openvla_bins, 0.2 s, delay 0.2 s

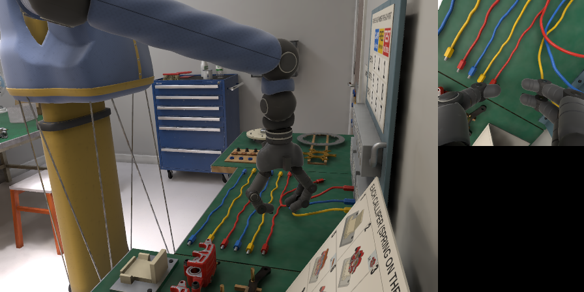R 151 155 876, 8 94 32, 97 -15 20, 35, tips 0 -30 159, 15 28 160, -15 28 160. Base. Camera 499, -5 -96 -29

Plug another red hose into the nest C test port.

119 137 134 128 162 140 59 128 128 128 128 128 128 128 128 128 128 128 128
